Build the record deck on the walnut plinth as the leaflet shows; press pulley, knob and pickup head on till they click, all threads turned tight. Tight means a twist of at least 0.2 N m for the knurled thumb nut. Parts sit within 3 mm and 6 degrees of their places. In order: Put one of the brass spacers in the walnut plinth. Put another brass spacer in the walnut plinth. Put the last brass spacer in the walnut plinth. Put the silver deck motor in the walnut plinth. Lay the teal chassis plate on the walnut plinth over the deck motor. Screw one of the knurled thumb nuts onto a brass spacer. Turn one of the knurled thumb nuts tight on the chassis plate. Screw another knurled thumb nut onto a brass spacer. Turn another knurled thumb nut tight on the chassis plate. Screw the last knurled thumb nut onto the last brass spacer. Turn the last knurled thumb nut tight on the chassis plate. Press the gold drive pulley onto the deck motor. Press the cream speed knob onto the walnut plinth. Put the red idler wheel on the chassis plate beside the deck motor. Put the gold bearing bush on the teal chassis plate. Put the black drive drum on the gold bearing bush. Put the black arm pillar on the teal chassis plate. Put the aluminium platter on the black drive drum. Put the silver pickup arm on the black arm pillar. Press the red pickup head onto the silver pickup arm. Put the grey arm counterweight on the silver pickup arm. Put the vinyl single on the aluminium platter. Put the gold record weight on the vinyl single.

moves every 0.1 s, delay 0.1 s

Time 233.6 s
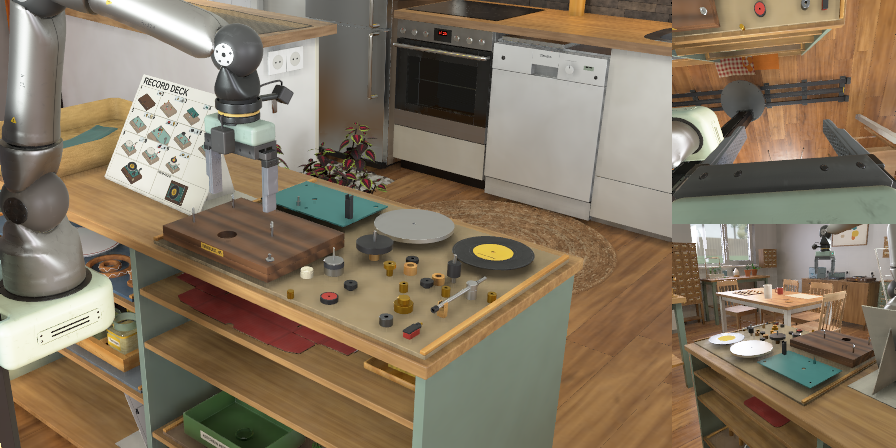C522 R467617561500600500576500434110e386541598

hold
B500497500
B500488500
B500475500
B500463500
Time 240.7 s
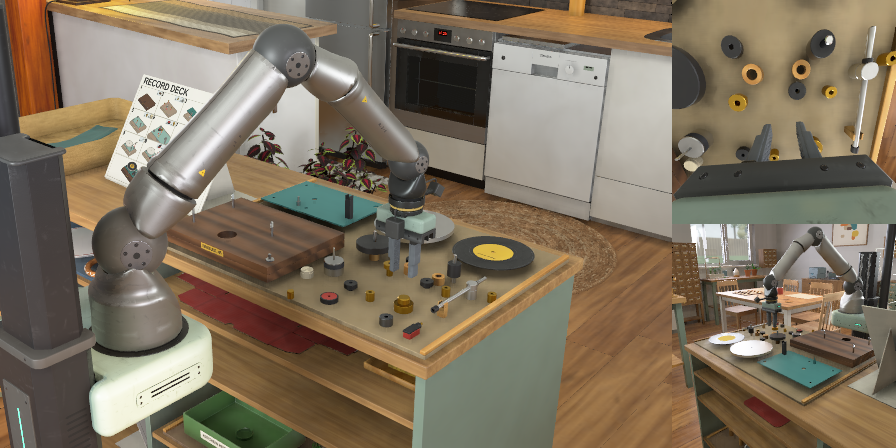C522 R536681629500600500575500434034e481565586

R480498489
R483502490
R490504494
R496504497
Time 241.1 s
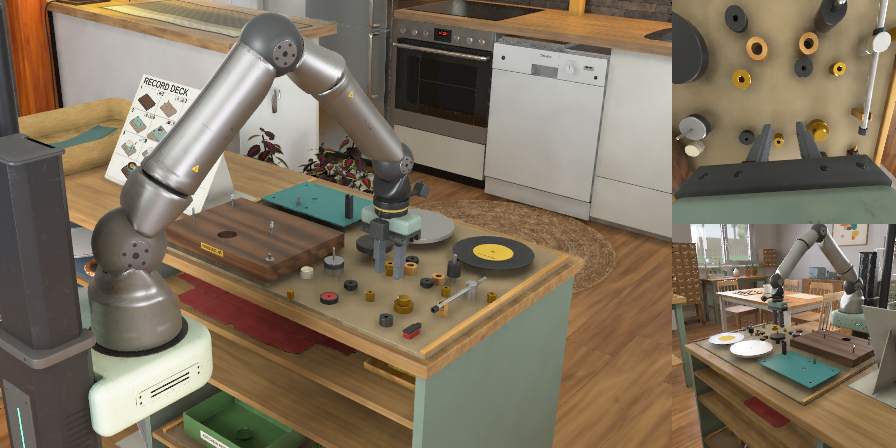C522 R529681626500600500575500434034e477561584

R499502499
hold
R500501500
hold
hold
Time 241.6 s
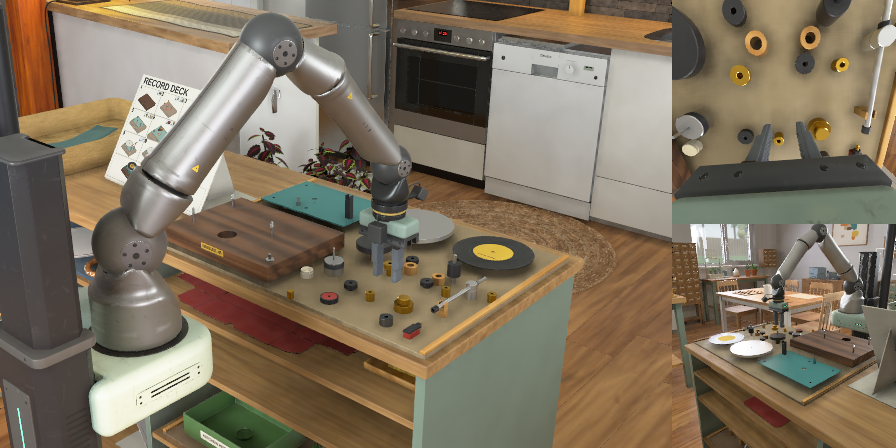C522 R529682625500600500575500434034e478561584

hold
R496496498
R492494496
R486496492
R482500490
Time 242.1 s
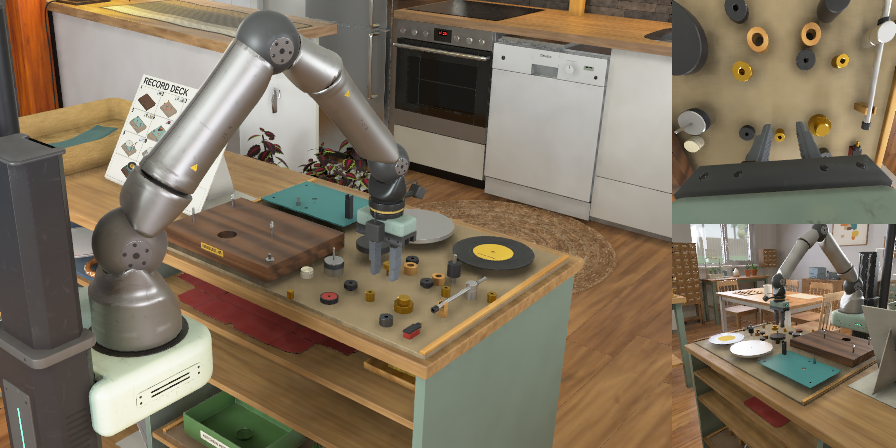C522 R526680624500600500575500434034e475559583

R485502492
R492504495
R497504498
hold
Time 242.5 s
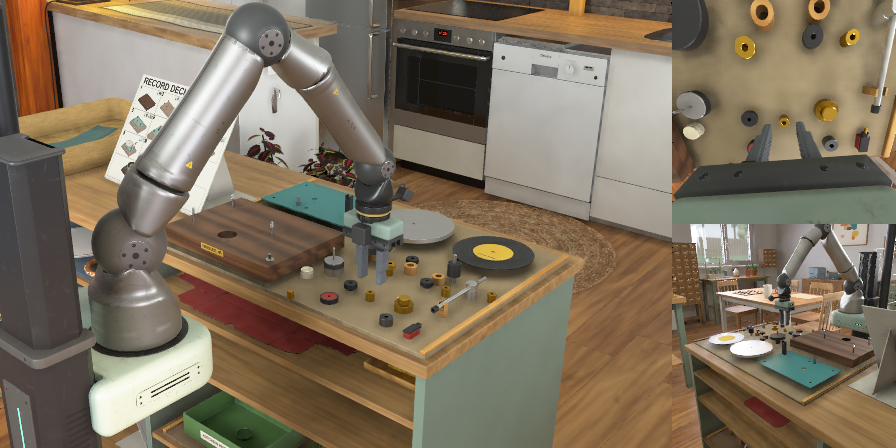C522 R521681621500600500575500434034e473557582

R499501500
hold
hold
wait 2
R500505500
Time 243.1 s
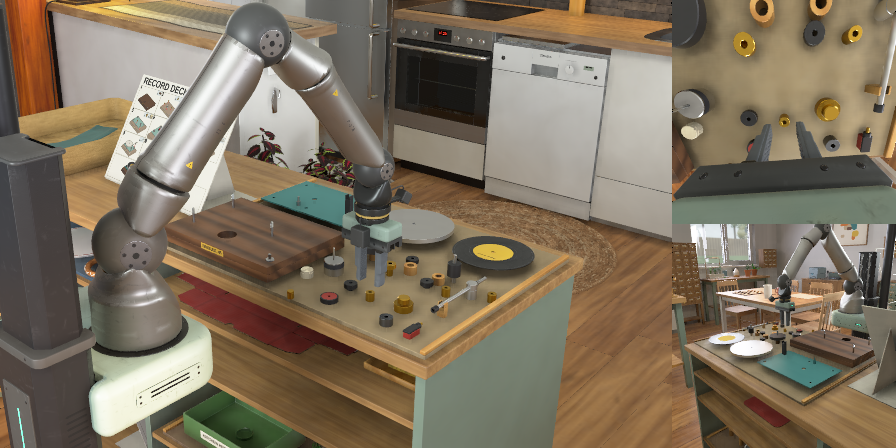C522 R521682621500600500575500434034e473557582

R500511500
R500516500
R500518500
R500515500
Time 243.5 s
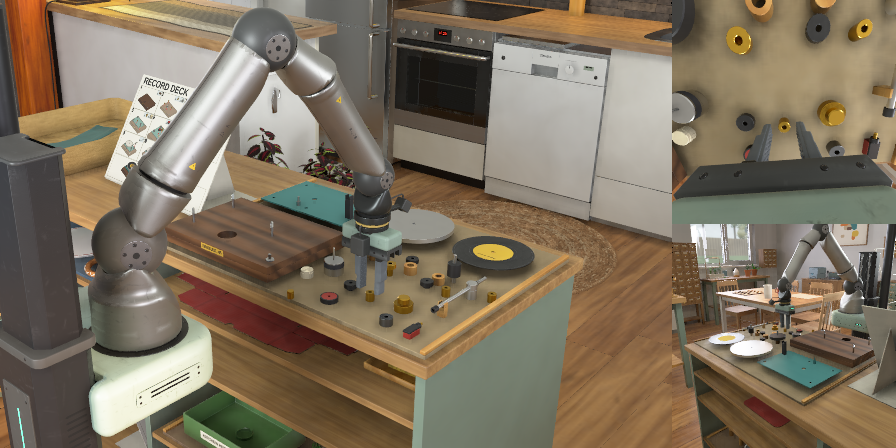C522 R521688621500600500575500434034e476560584

R500510500
R500505500
R500502500
R500501500
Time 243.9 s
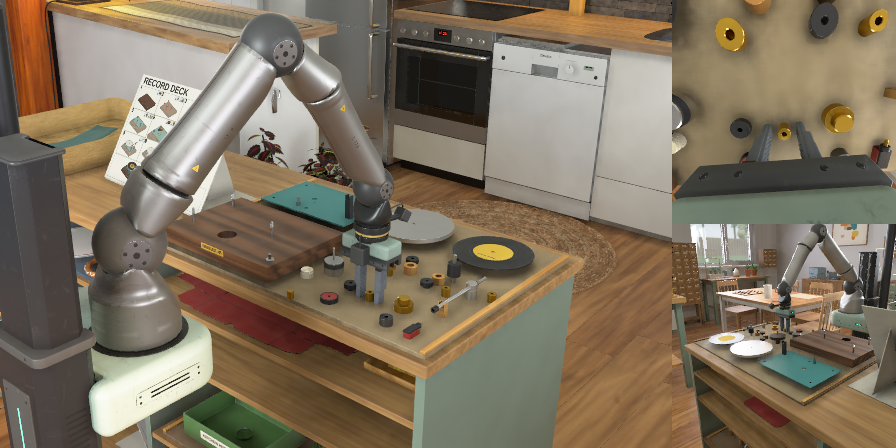C522 R521691621500600500575500434034e478562585

hold
hold
R500500500500500500480
hold
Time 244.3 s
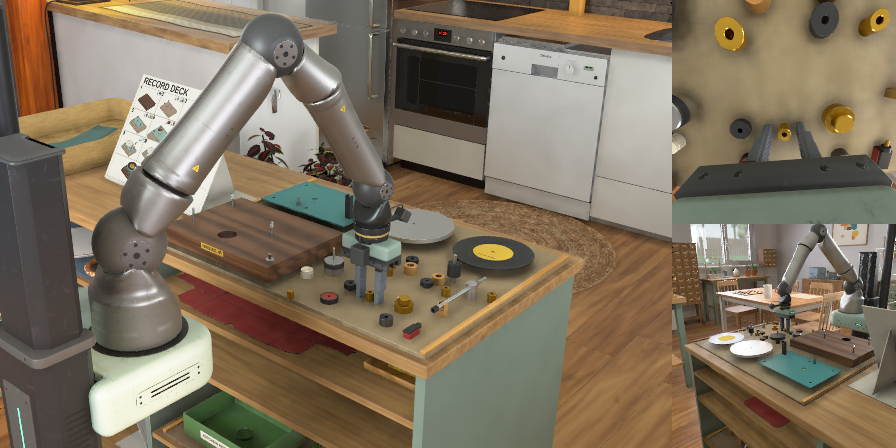C522 R521691621500600500575500434034e478562585

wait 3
R500500500500500500496
hold
hold
R499492502
R496484505
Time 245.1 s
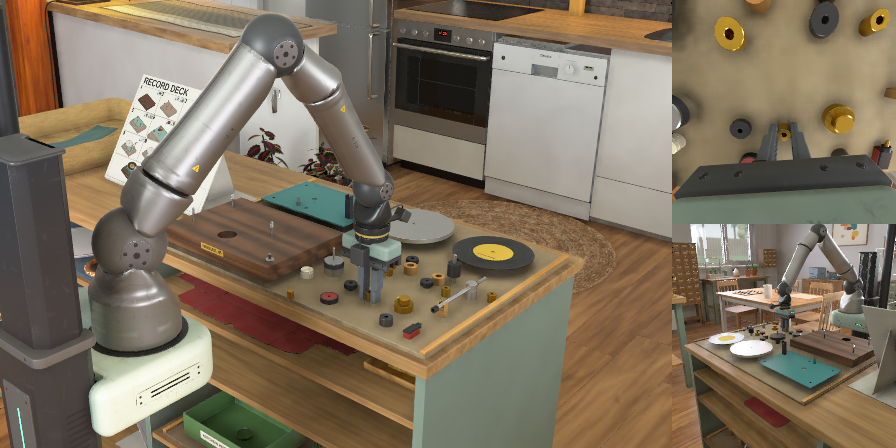C522 R521690621500600500575500434017e477561585

R487478516
R479476527
R474478534
R471482536
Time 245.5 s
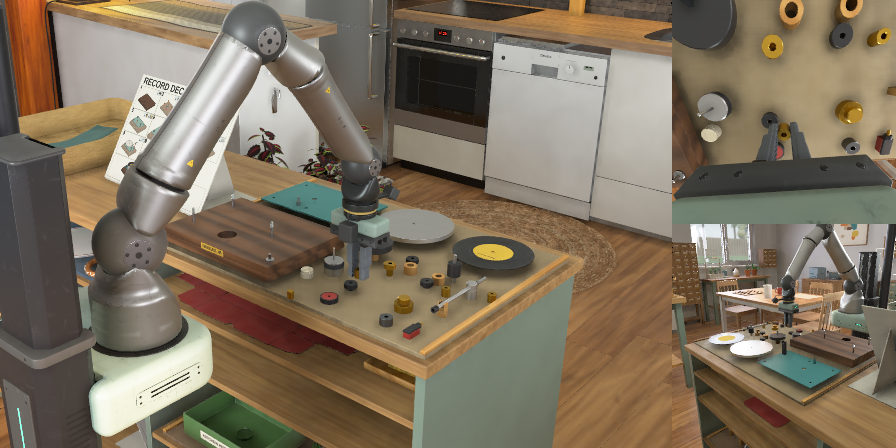C522 R514681630500600500575500434017e471557586

R470485537
R469487539
R469489539
R469489539
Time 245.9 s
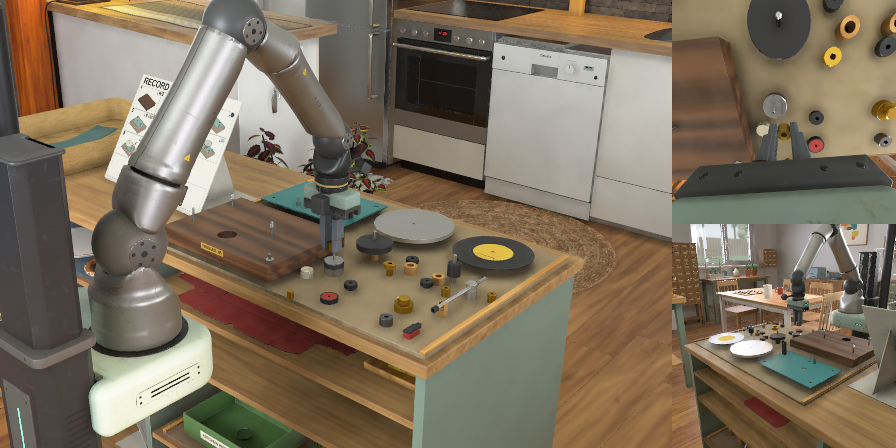C522 R500675647500600500575500434017e463555592

R469490539e491501513
R469492539
R469493539
R468493540501499500500
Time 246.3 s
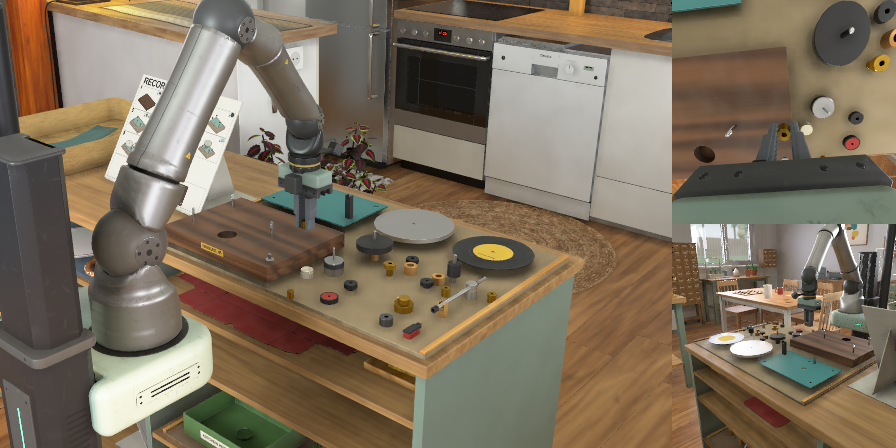C522 R484670666500600500575500434017e457556601

R469493539
R469494539
R469495539
R469495540
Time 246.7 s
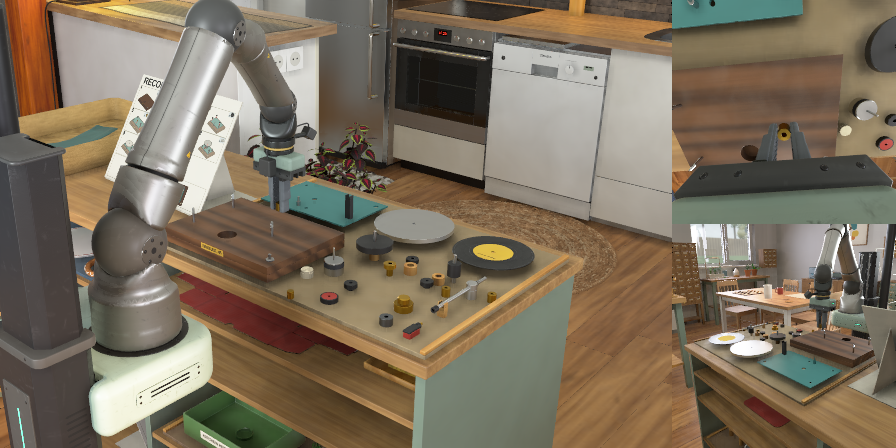C522 R472668682500600500576500435017e453558607

R469495540
R468496539
R468497539
R469498539
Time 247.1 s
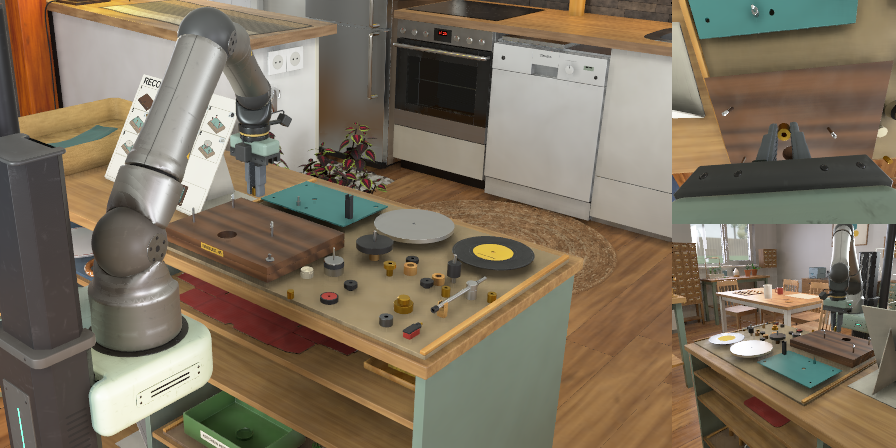C522 R456665702500600500576500435017e447566621

R472500536
R476501531
R482502522
R489502513
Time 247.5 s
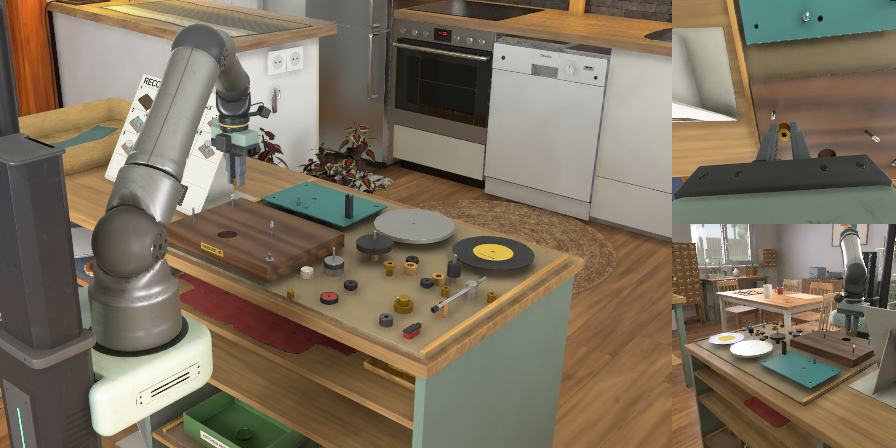C522 R445666715500600500576500435017e442575631

R495502507
R498502503
hold
hold
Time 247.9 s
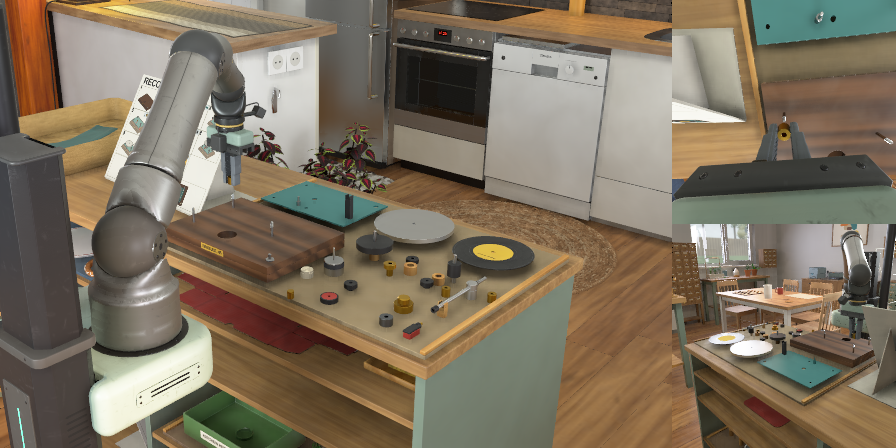C522 R443666717500600500576500435017e441576632

R500500500
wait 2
R501506500
R501512500
R501514500
R500513500
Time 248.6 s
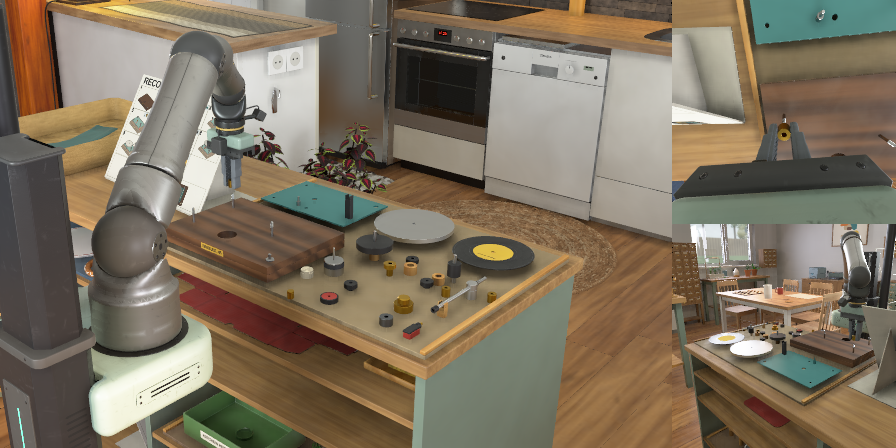C522 R444670717500600500576500435017e441578633

R500512500
R500511500
R500513500
R500515500
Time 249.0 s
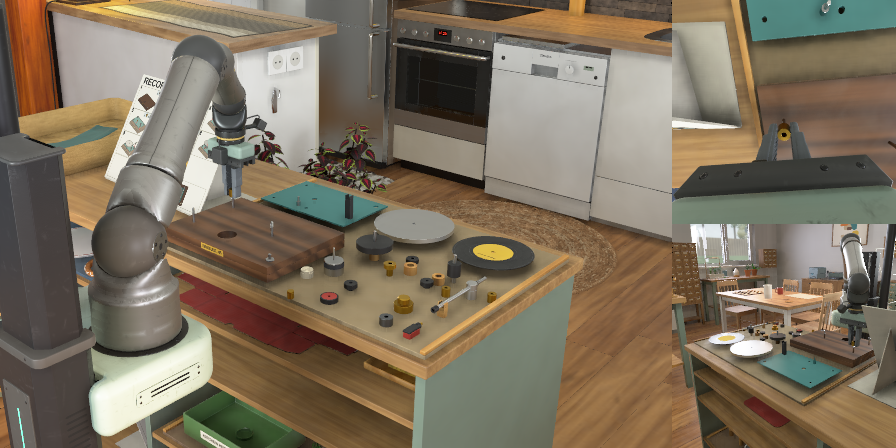C522 R444675717500600500576500435017e442580635

R500514500
R500511500
R500507500
R500504500
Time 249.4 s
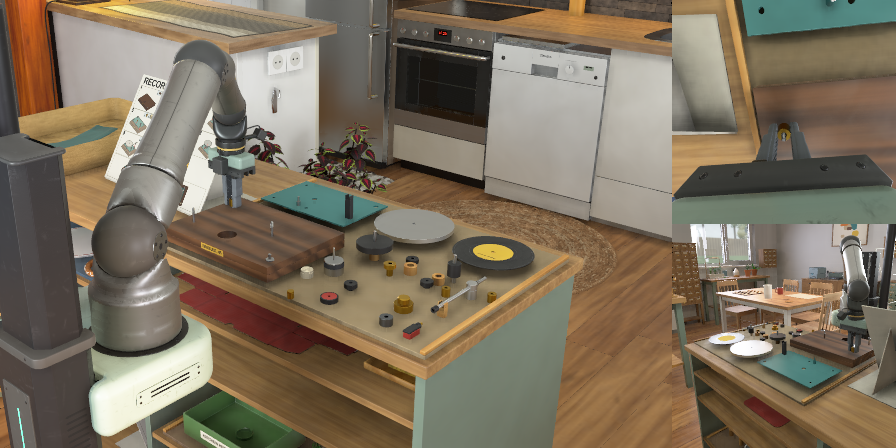C522 R444681717500600500576500435017e442582636

hold
hold
R500501500500500500513
hold
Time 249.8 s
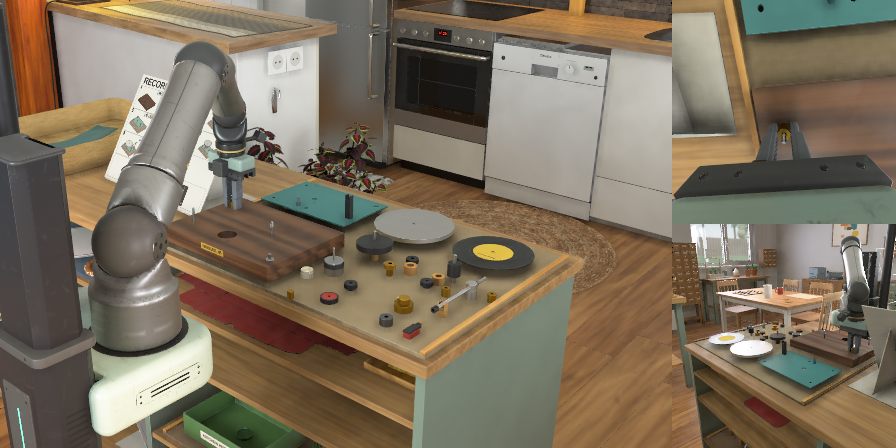C522 R444682717500600500576500435029e442582636

hold
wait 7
R500492500
R501482500
R507471495e505486489
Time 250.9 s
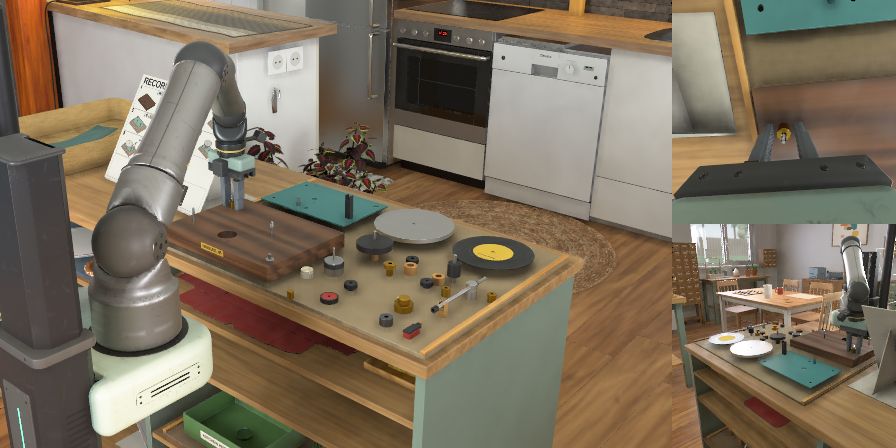C522 R444679717500600500576500435030e442580635

R515466488e509480483
R526471479
R535481472
R540489468499500500500
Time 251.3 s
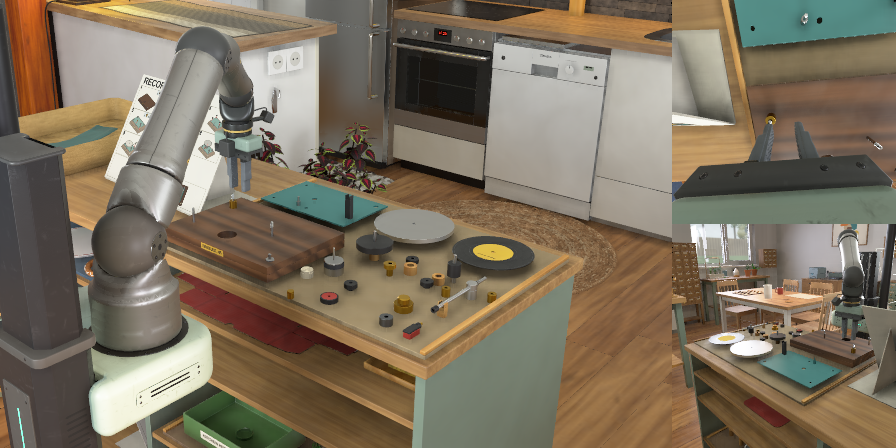C522 R450667712500600501576500435030e445573628

R541494467
R541497467
R542499467500500500504
R541501467
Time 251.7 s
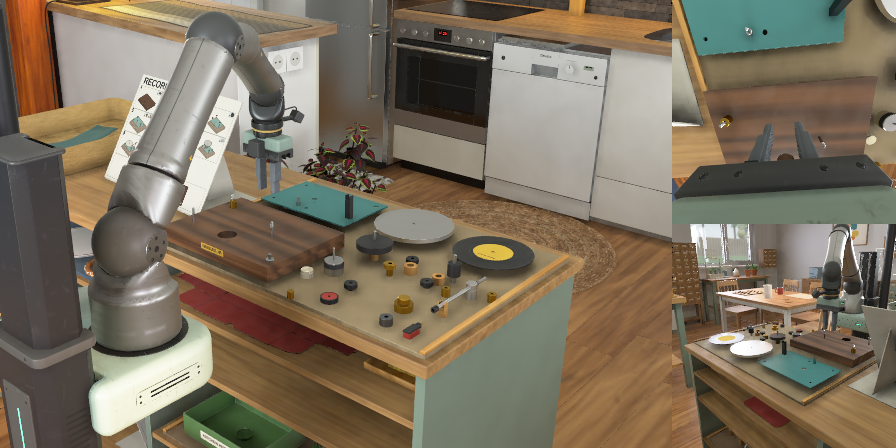C522 R471664696500600500576500435031e454564615

R541502467
R541503467
R541504467
R541506468
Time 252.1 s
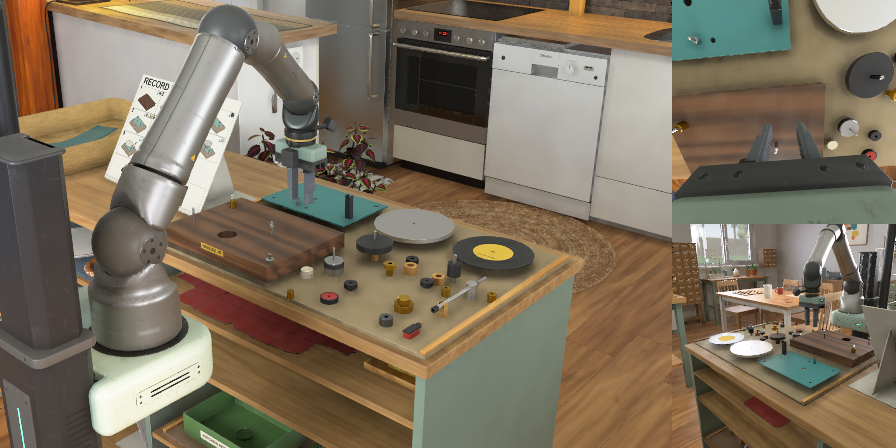C522 R490665681500600501576500435034e460561607

R541506468
R541506467
R541507467
R541508468e520504484
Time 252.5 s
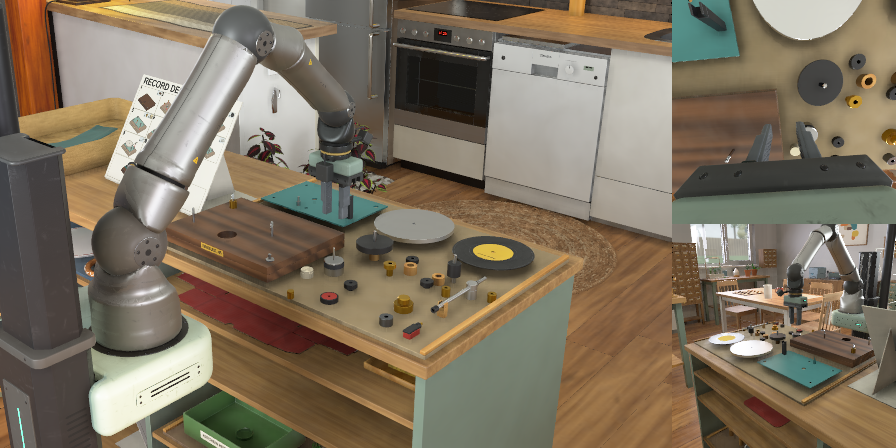C522 R508668666500600500576500435034e468562600

R540508468
R540509467
R540509468
R541509468
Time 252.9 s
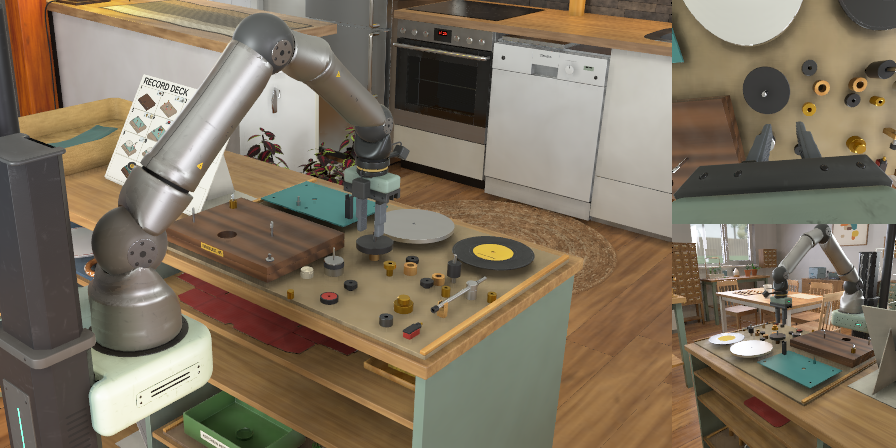C522 R526672652500600500576500435034e477565594

R541510467
R540511468
R539512469
R537512471
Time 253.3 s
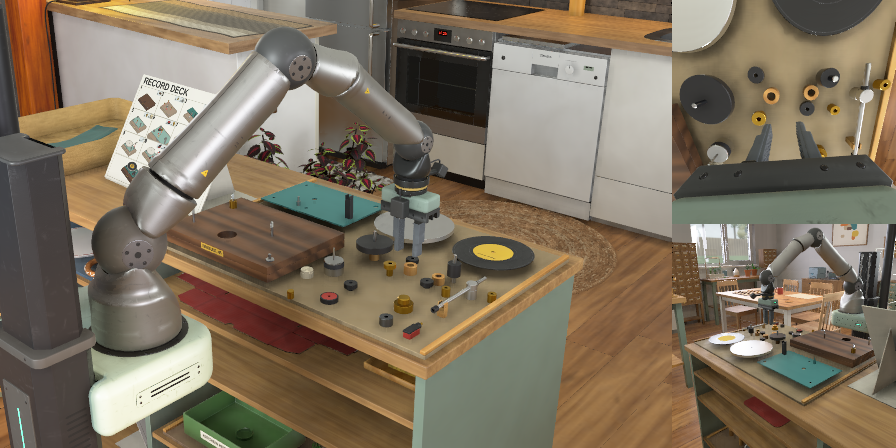C522 R545676637500600500576500435034e486570588

R533512474
R524510481
R514507488
R506504495
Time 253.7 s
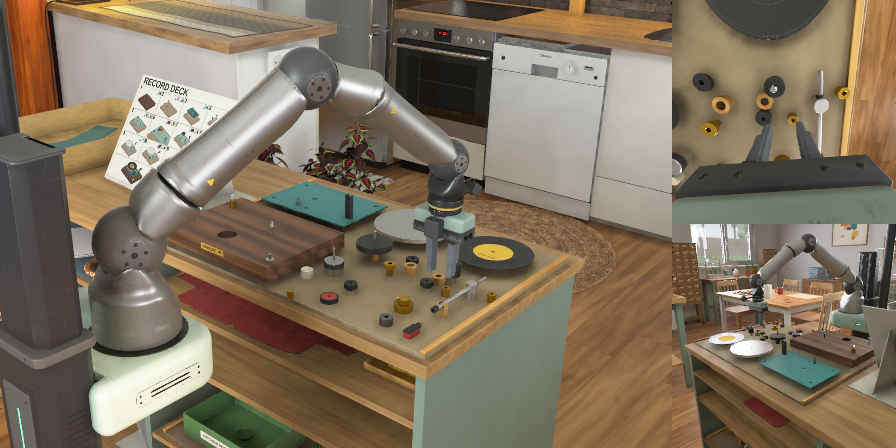C522 R557681627500600500576501435034e493576585

R503503498
hold
hold
hold
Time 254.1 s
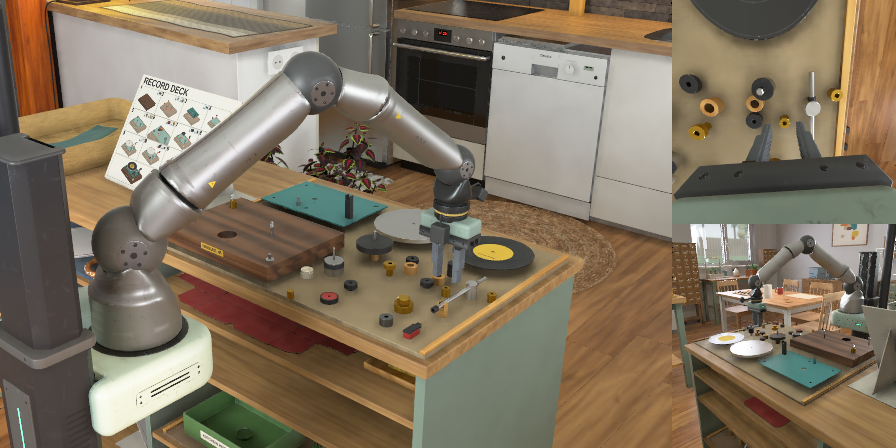C522 R559682626500600500576500435034e493576585

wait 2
R500505500
R500511500
R500516500
R500518500
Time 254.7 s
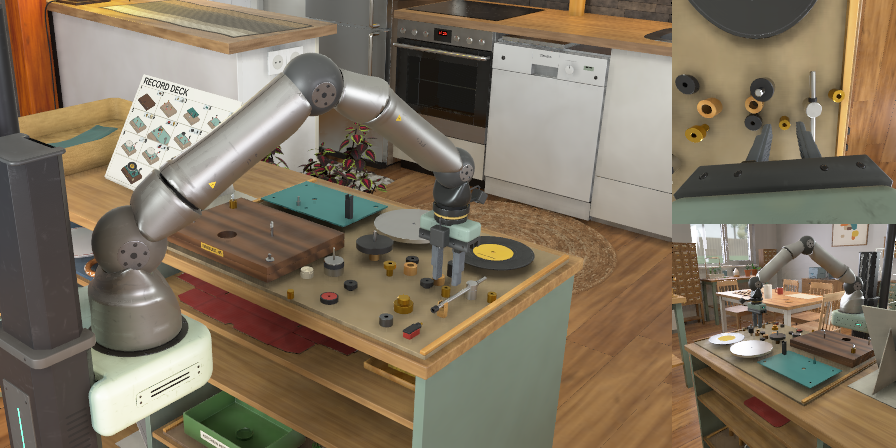C522 R559685626500600500576500435034e494578586

R500515500
R500509500
R500505500
hold
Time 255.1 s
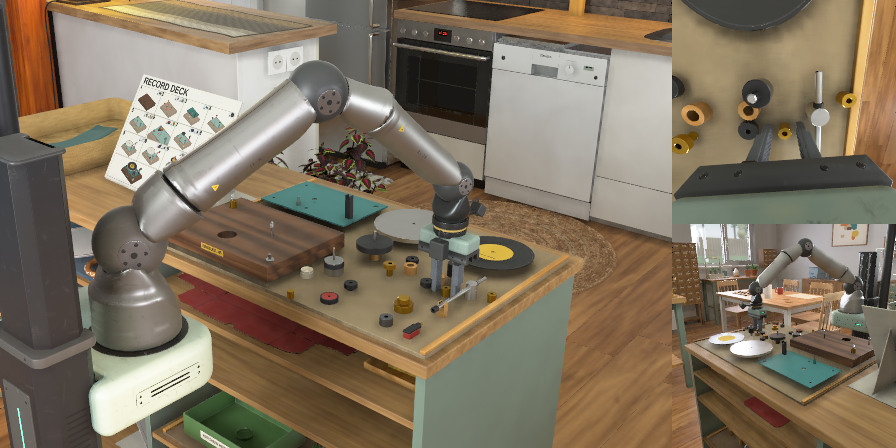C522 R559691626500600500576500435034e496581586

R500501500
R500500500500500500480
hold
hold
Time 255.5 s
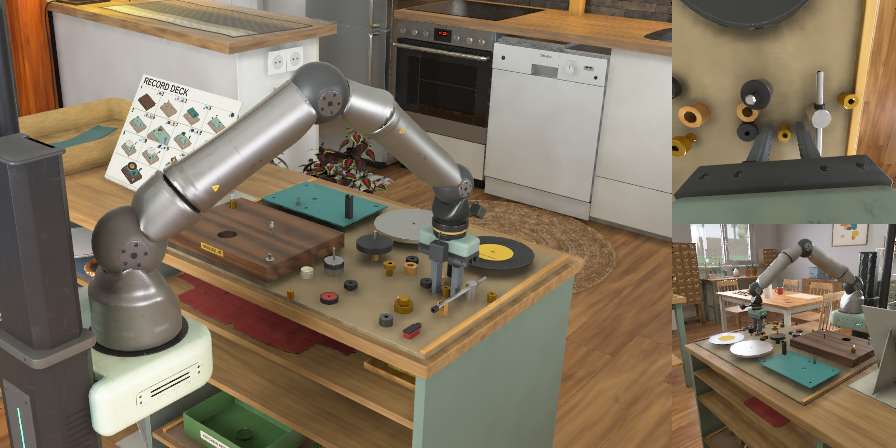C522 R559691626500600500576500435016e496581587

hold
hold
R500500500500500500496
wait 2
R498492501
